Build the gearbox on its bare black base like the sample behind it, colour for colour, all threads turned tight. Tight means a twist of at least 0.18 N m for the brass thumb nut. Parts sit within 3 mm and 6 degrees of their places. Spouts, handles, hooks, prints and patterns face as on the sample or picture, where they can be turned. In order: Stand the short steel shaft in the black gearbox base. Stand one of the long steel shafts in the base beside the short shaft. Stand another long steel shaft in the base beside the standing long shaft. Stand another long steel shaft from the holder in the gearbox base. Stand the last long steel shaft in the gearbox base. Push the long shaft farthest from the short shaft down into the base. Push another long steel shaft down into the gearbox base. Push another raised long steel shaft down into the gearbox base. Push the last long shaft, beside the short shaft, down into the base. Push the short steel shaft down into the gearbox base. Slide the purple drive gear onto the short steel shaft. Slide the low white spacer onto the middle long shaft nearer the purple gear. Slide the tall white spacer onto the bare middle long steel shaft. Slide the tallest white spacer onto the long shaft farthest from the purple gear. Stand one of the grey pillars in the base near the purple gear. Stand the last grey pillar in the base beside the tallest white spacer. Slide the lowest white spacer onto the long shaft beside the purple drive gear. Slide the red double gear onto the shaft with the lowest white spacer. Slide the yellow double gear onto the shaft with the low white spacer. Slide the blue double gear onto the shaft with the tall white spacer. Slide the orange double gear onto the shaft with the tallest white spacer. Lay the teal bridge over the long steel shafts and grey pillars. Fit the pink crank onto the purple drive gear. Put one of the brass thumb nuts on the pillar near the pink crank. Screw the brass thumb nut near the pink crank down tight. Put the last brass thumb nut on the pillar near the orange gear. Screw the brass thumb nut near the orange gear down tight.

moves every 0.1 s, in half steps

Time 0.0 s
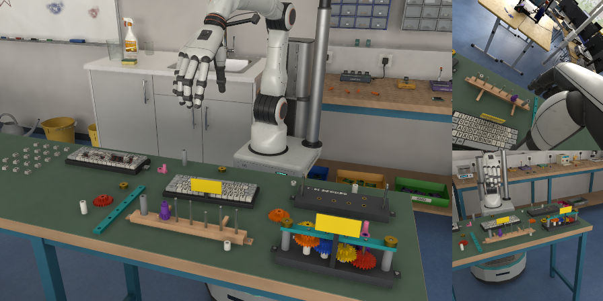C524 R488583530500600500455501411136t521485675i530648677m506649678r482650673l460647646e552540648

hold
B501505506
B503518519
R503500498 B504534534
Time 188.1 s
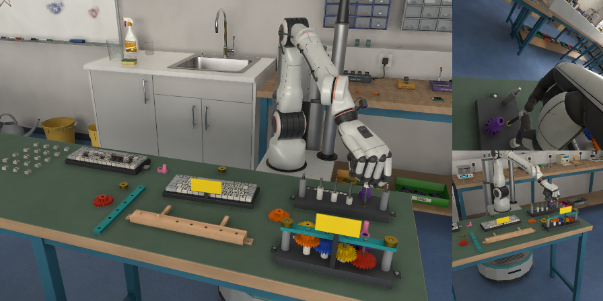C524 R601642500501600497552497415001t524550655i526579657m509564589r485561579l469560572e562552626

R498524501
R498550501
R500560500
R500556500
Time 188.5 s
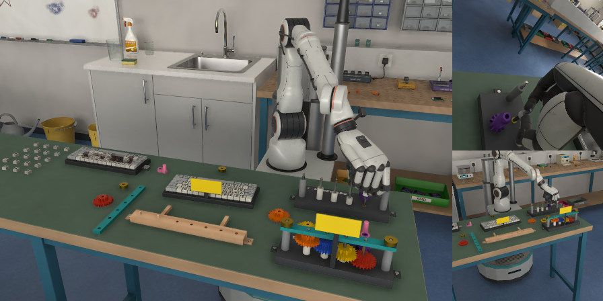C524 R601651500501600498552497415001t524550655i526579657m509564589r485561579l468560572e563552623

R498544501
R499532503
R499516503
hold
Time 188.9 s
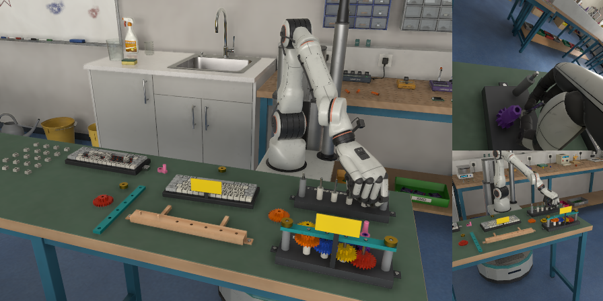C524 R601659500501600497552497415001t524549655i526579657m509564589r485561579l468560572e563552620

hold
Rt501506498i501494497
Rt500502499i500498499
Rt500499500i500501500
Rt500498500
Rt500497500i500503500
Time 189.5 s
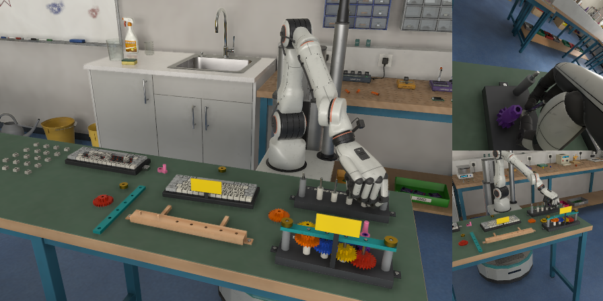C524 R601659500501600497552497415003t524548655i526580657m509564589r485561579l468560572e563552620

Rt500497500i500503500
Rt500495500i499508500m500499503r500499502l500499502
Rt500490500i498512500m500499508r500498506l501497504
Rt500488500i498514500m500499508r500498505l501497508
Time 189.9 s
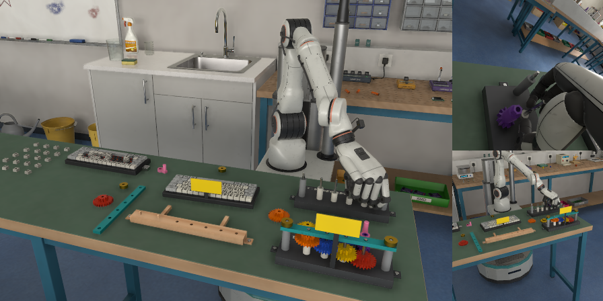C524 R601659500501600497552497415016t524540655i525591657m509563595r486559584l469557576e563552620

Rt500492500m499500509r500498509l501499504
Rt500497500m499500508l501500502
R498498501m500499506r500499507l501500502
R498494501m500499504r500500503
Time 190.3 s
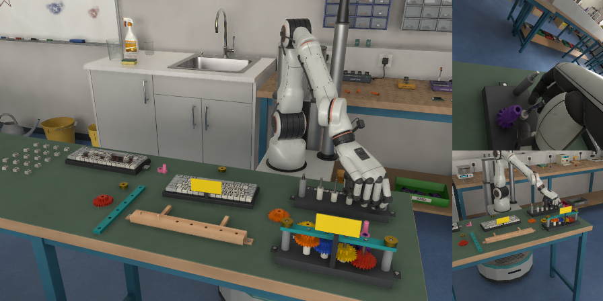C524 R601659500501600497552497415024t524534655i524598657m509562604r486557592l469557580e563552620

R496472502i500500499m500500502r500500502l500500502
R495446503r500500501l500500502
R484422504499502498500l500500502
R467410505500504500500l501500502
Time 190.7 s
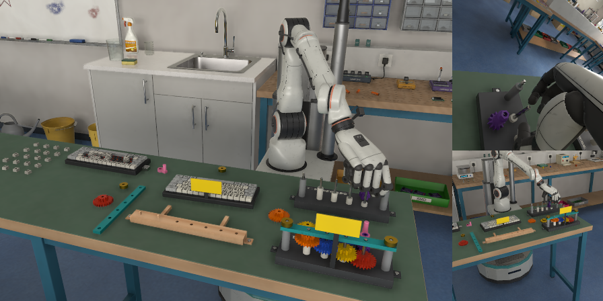C524 R599646500502600496552496414024t524534655i524598656m509562606r486557594l469557583e562552625

R445410507500508500500l501499501
R428424507502510499500l501499501
R411440509502512499500l501499501
R402456509503514501500
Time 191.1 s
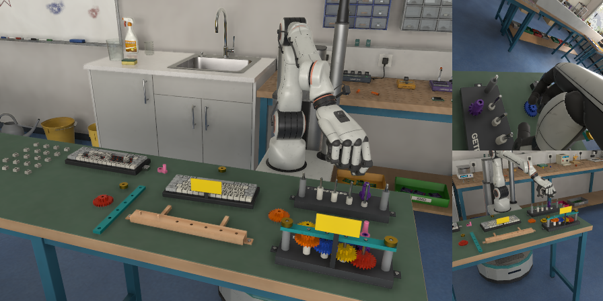C524 R582631502503600496544495410024t524534655i524598656m509562606r486557594l470555584e562552634

R395470509501516502500
R394480510501516502500
R390488512501516502500
R391496509504514503500
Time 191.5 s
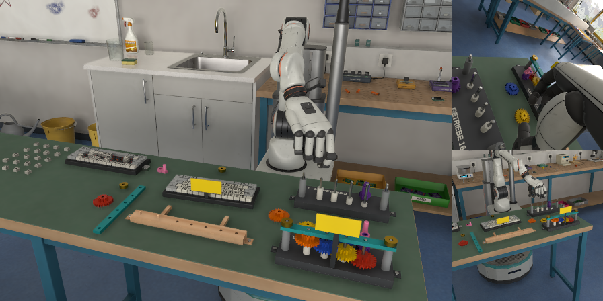C524 R559627504502600496533495406024t524534655i524598656m509562606r486557594l470555584e565553637

R389502510504514503500
R389506510501516502500
R391508509501516502500
R391510509501516502500
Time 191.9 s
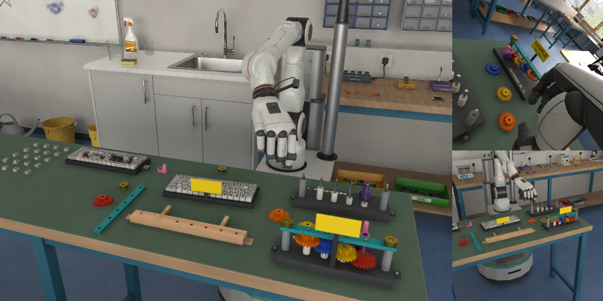C524 R536628505502600496523496403024t524534655i524598656m509562606r486557594l470555584e566552633

R391514509501516502500
R390516512502516504500
R392518511502516504500
R394518510499516503500
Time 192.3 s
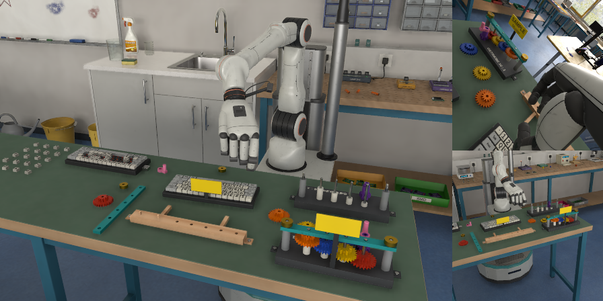C524 R512631508502600496511496401024t524534655i524598656m509562606r486557594l470555584e563552626

R394520510499516503500
R394520510501516502500
R391520509501516502500
R393520508501514502500
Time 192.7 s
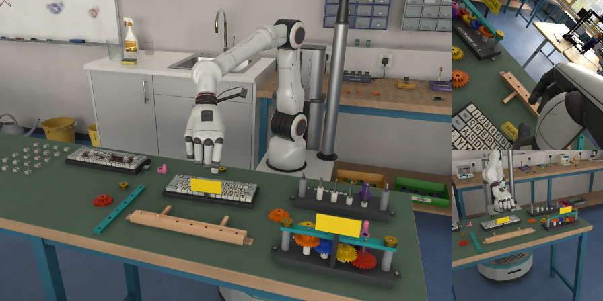C524 R489635509502600496499496400024t524534655i524598656m509562606r486557594l470555584e556552618

R392520511499516503500
R394520510499516503500
R395518509500516504500
R394518510502516504500
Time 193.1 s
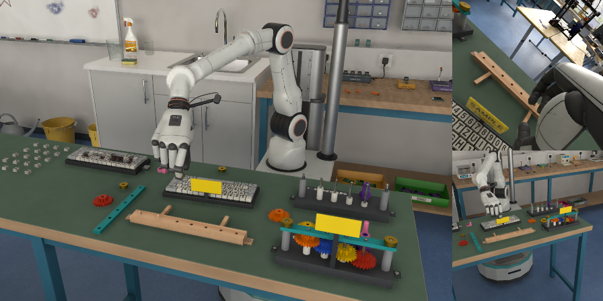C524 R465640511501600497488497401024t524534655i524598656m509562606r486557594l470555584e545555611

R394518510499516503500
R394518510499516503500
R394518510499516503500
R395518509499516503500
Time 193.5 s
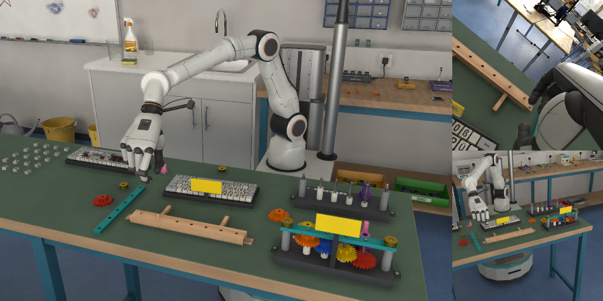C524 R442644513501600496476497403024t524534655i524598656m509562606r486557594l470555584e531560605

R394518510499516503500
R394518510499516503500
R395520509499516503500
R395522509499514503500
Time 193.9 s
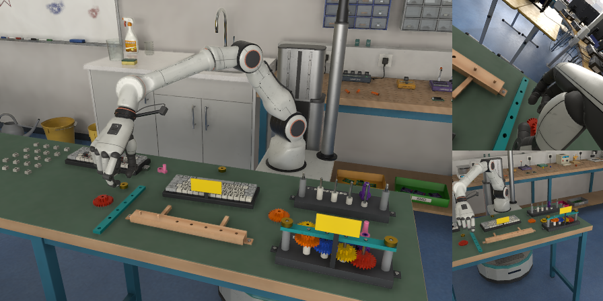C524 R418649515501600497465497406024t524534655i524598656m509562606r486557594l470555584e517569600

R406528509499514503500
R419536507500512504500
R448540503500508504500
R474538502
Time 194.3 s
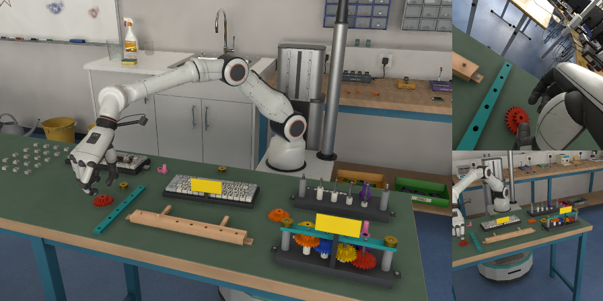C524 R403657517500600497459498409024t524534655i524598656m509562606r486557594l470555584e505579597

R491520500497502504500
hold
hold
R504498500
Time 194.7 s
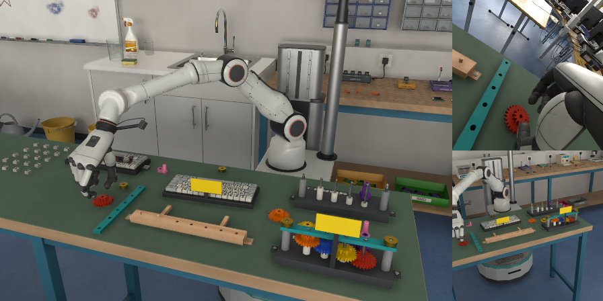C524 R402659517499600496458496409024t524534655i524598656m509562606r486557594l470555584e504580597

R504502500500502500500
R504508500500512500500
R503516501501520502500
R503518501501518502500
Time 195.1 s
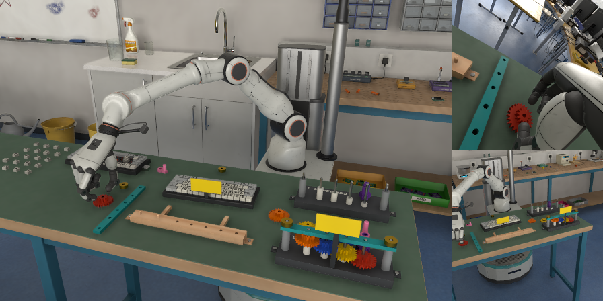C524 R402662516499600497450496414024t524534655i524598656m509562606r486557594l470555584e506578597

R503514501501514502500
hold
hold
hold
hold
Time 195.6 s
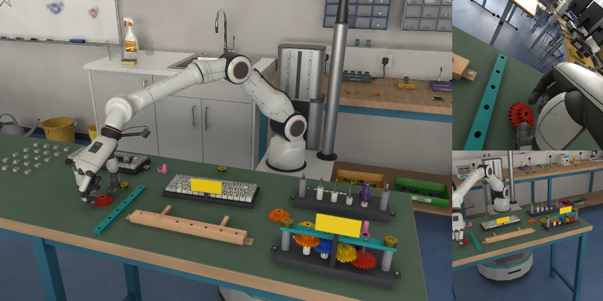C524 R402663516498600497446496416024t524534655i524598656m509562606r486557594l470555584e507577597

R503498501
hold
hold
R504498500
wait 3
R502494504t500506500i500496500
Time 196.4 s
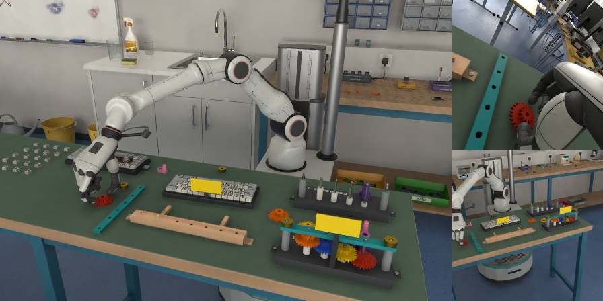C524 R403664516498600497446496416024t524534655i524598656m509562606r486557594l470555584e507577596

R500492504
Ri500496500
Ri500495500
Rt500501500
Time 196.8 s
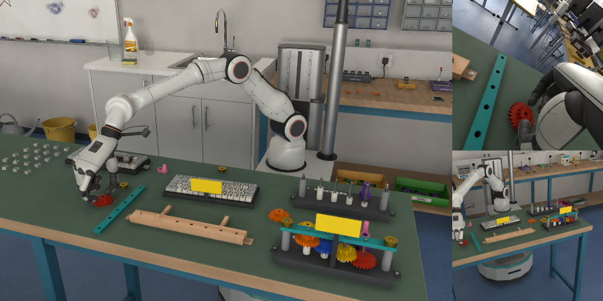C524 R402663517498600497446496416016t524540655i524593656m509562605r486557594l470555584e507577597

Rt500502500i500495500
Rt501503500i501495500
Ri501495500
Rt500499500i500499500
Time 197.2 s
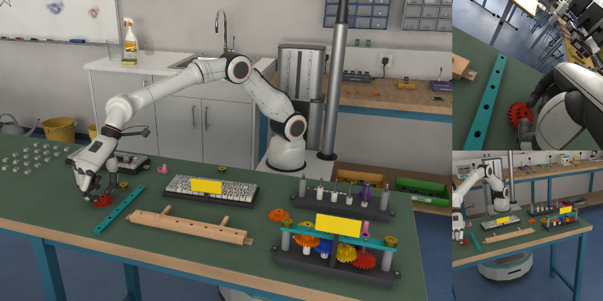C524 R402663517498600497446496416012t525542655i525589657m509562605r486557594l470555584e507577597

R503498501t500501499i500498499m500500499r500500499
R503496501t500504498i500496498m500500496r500500496l500501497
R503488501t501506498i501494497m500500495l501500496
R503476501m500500495r500500496l501501496
R509458500500498500500t500507497i501492497m500500495r500500496l501501496
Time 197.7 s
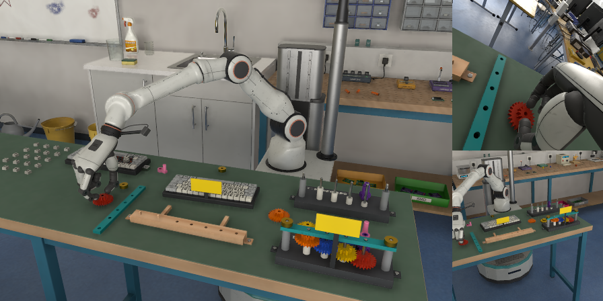C524 R402661516498600497446496416012t525542655i525588657m509562600r486557590l470556580e508577597

R518444500m500500496r500500496
R539430498500494500500t500508497m500500496r500501496l500501497
R563428496500490500500m500500496r500501496l500501497
R586434493500488500500m500500496r500501496l500501497
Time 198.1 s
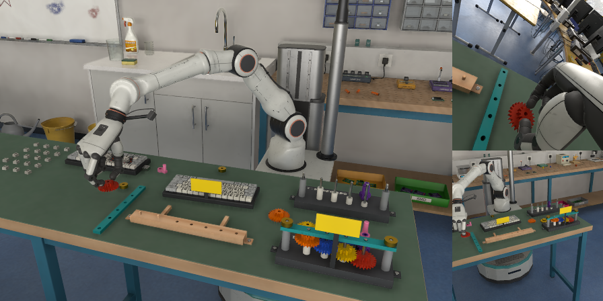C524 R410647516498600496449496414012t524542655i525588657m509562594r486558585l470558576e514571599

R597448492502486499500m500500496r500501496l500501497
R607460492501484497500
R609470491501482497500m500502498r499502498l500501498
R612478492501482497500
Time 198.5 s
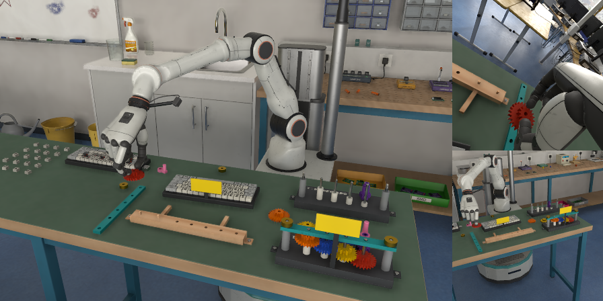C524 R429639514498600496458496409012t524542655i525588657m509562591r486558581l469559573e529561604

R611484490501482497500
R611488490501482497500m500500499r500502499
R614490491501482497500
R614492491501482497500
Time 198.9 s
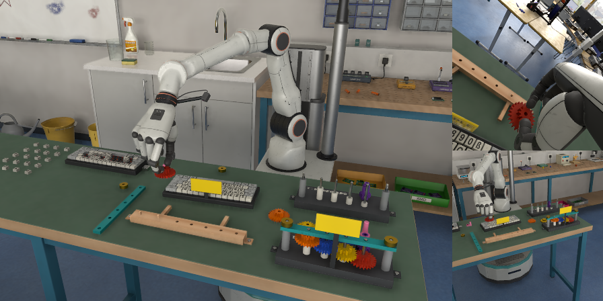C524 R456635511498600496472496404013t524542655i525588657m509564589r486561580l469559572e543555610

R613492489501482497500
R613492489501482497500
R614492491501482497500
R612492492501482497500
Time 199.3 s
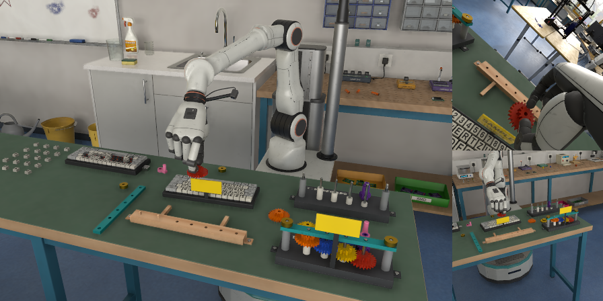C524 R481633509498600497484496401013t524542655i525588657m509564589r486561580l469559572e554553617

R614492491500482496500
R611492490500482496500
R608494489499482498500
R611492490499482498500
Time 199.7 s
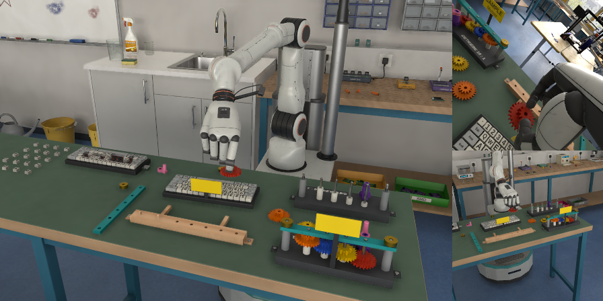C524 R505632507499600496498496400013t524542655i525588657m509564589r486561580l469559572e562552625

R611492490501482497500
R613492489501482497500
R611492490501482497500
R609492491498484496500
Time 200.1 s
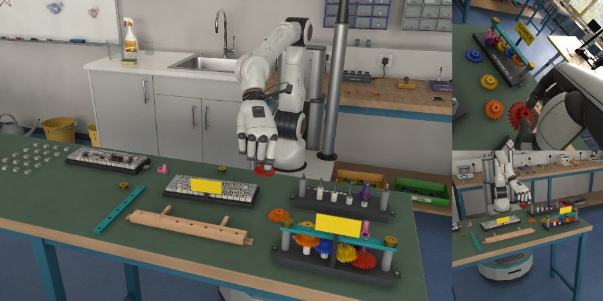C524 R530630505499600497511497401013t524542655i525588657m509564589r486561580l469559572e566552632

R608492489498484496500
R611492490500482496500
R609492491501482497500
R608492489499482498500
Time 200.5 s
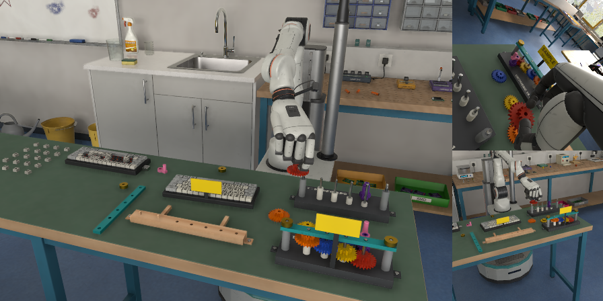C524 R551629503500600497522497402013t524542655i525588657m509564589r486561580l469559572e565553636

R613490489498482496500
R608492489500482496500
R608492489501482497500
R602494490499484498500
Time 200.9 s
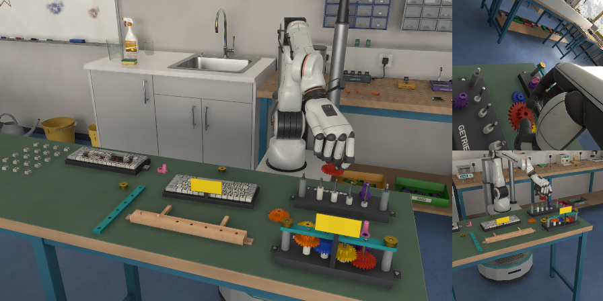C524 R578627500500600497536498407013t524542655i525588657m509564589r486561580l469559572e563552634

R594496491498486496500
R572506493498488496500
R547514495498492496500
R521512498
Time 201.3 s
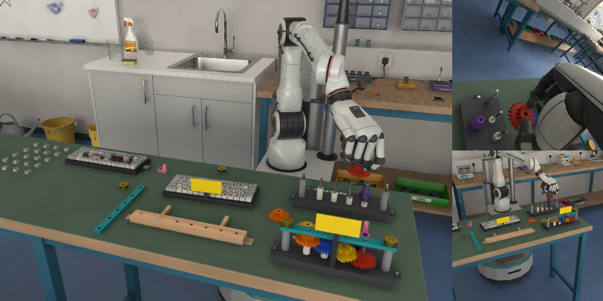C524 R594628498500600497544497410013t524542655i525588657m509564589r486561580l469559572e562552630

R504504500
hold
hold
hold
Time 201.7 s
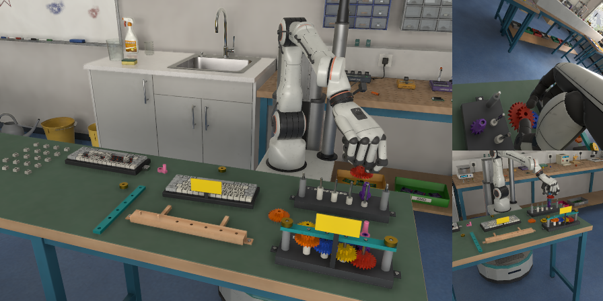C524 R595629498502600497544496411013t524542655i525588657m509564589r486561580l469559572e562552630

hold
hold
R496498500
hold
hold
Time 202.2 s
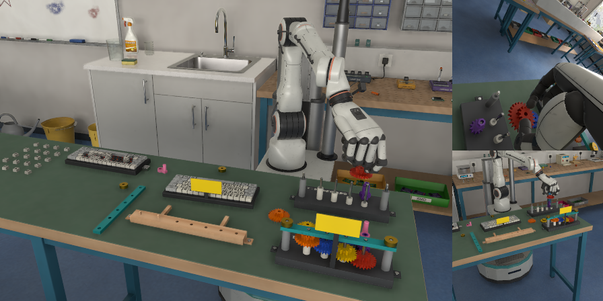C524 R595629498502600496544496411013t524542655i525588657m509564589r486561580l469559572e562552630

hold
R518520509
R535540516502502499500
R534542514
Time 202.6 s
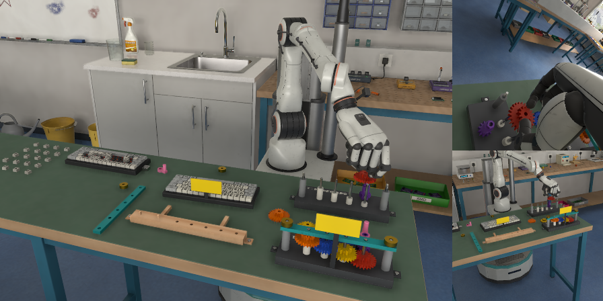C524 R600635500502600498544497410013t524542655i525588657m509564589r486561580l469559572e562552630

R521528510499502498500
R510516506
hold
hold
hold
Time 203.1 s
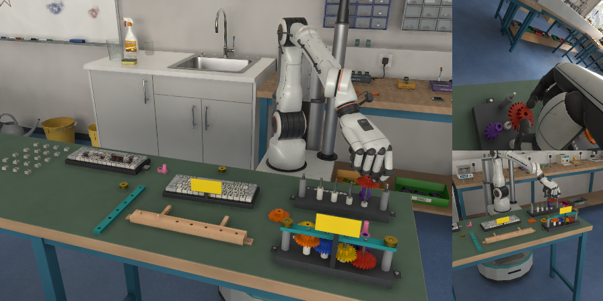C524 R602638501503600497543496410013t524542655i525588657m509564589r486561580l469559572e562552630

R498506501
R498512501
R498510501
hold
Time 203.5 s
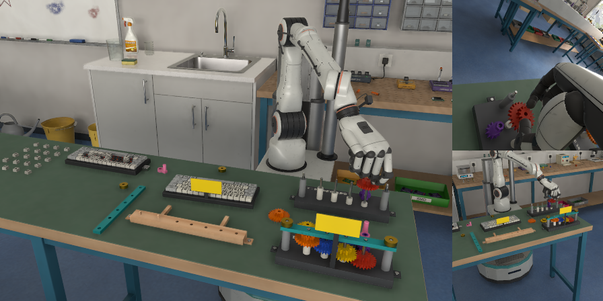C524 R602640501503600497543496410013t524542655i525588657m509564589r486561580l469559572e562552629

hold
R496500500
R495504498
Rt501506498i501493497
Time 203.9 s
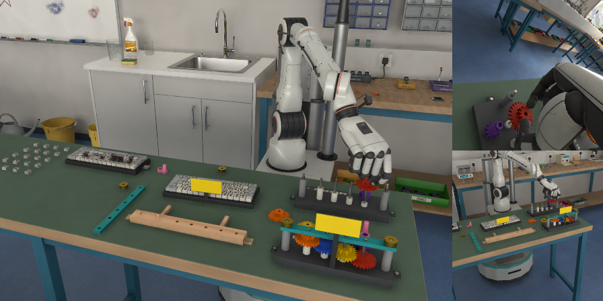C524 R601640500503600497543496410013t524542655i525588657m509564589r486561580l469559572e562552629

Rt501504499i501495498
Ri501496498m500500502r500499501l501499501
Rm500500503r500499502l501499502
R500502500m500499503r500499503l501499503
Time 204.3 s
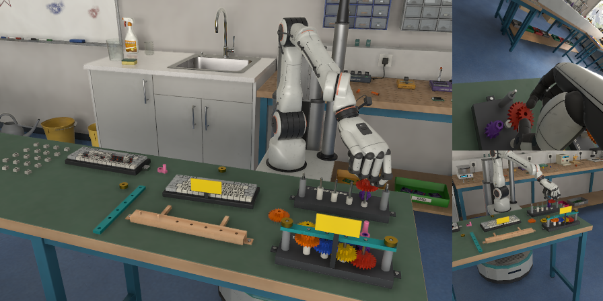C524 R601640500503600497543496410013t525541655i525588657m509564590r486560580l469559573e562552629

R498520501m500499502
R499542503
R499550503
R499546503
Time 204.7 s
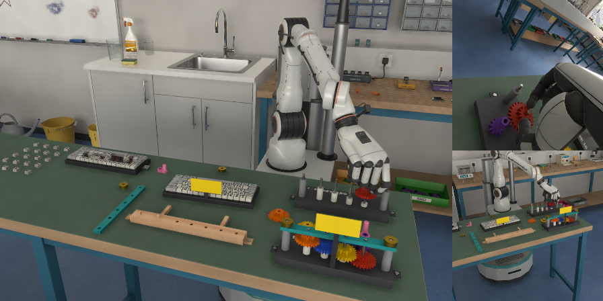C524 R601648500503600497543496410013t525541655i525588657m509563593r486560583l469558575e562552627

R499538503m500500501
R498526501
R498514501m500501500r500500499
Rm500501499l500500499
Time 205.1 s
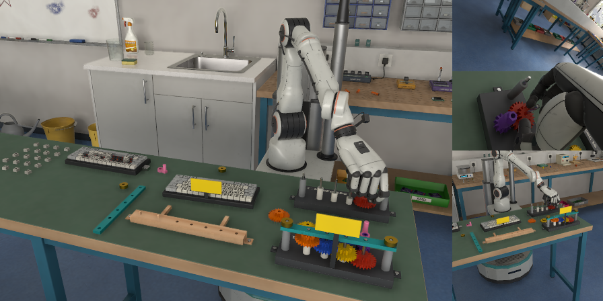C524 R601654500503600497543496410013t525541655i525588657m509563593r486560583l469558575e563552624

Rt500505498m500500498
Rt500506498i501495498m500500498r499501498l500501499
Rt500504498i500496498
Rt500501500i500498500m500500501r501500500l501500500
Rt500499500i500501500r501499501l500499501
